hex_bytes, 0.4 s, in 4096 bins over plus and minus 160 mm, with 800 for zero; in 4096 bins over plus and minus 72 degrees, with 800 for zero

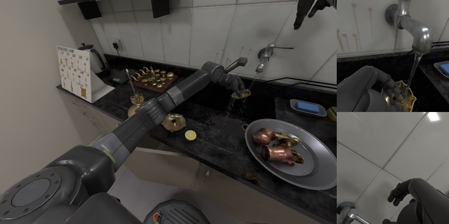R 428 88 466, 40 86 31, 69 -50 52, 34, tips 15 23 124, 24 71 125, 6 72 125, -10 40 66, -22 39 59. L 334 371 461, 56 76 -33, -51 0 -86, 15, tips 14 -31 124, 25 -60 125, 7 -63 125, -10 -43 56, -22 -42 51. Base. Head 30 38. Camera 446, -6 72 69, 100 8 0

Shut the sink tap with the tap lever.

7ED71D9C980880A7DC95B7FC7D380180081E7FA8018288098008008008008008006A880F6CC800800800FF2800800800800800800800800800800800800800800800800800800800800
